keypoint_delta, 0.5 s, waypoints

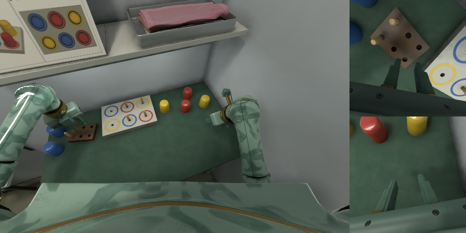R 180 505 300, -15 91 39, 94 0 35, 40. L -436 514 268, 0 100 1, 77 -1 64, 28. Base. Head 0 58. Camera 605, 0 85 53, 100 0 0

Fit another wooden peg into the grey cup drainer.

R500500500 L432510475500500500500499500 B500500500
